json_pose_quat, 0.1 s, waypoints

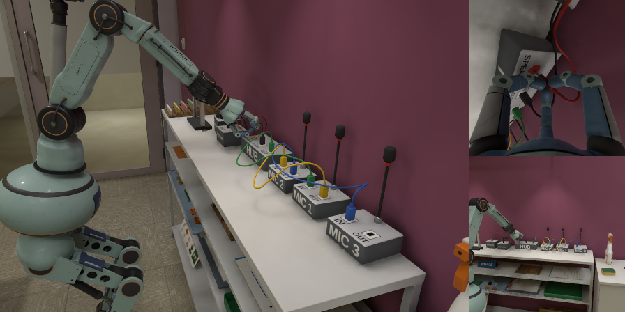R 608 -144 90, 75 -9 -66, 66 -2 75, 8, tips 0 -10 131, 11 5 133, -12 5 132. Base. Camera 175 -1228 424, 29 89 -35, 95 -31 0
{"arm": {"position": [0.608, -0.144, 0.090], "rotation": [0.318, 0.665, 0.622, 0.265], "gripper": 0.008, "thumb": [0.000, -0.010, 0.131], "index": [0.011, 0.005, 0.133], "middle": [-0.012, 0.005, 0.132]}, "base": [0.000, 0.000, 0.000]}

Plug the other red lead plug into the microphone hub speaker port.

{"arm": {"position": [0.609, -0.144, 0.085], "rotation": [0.318, 0.665, 0.621, 0.268], "gripper": 0.000, "thumb": [0.000, -0.011, 0.130], "index": [0.006, 0.005, 0.130], "middle": [-0.007, 0.004, 0.129]}}
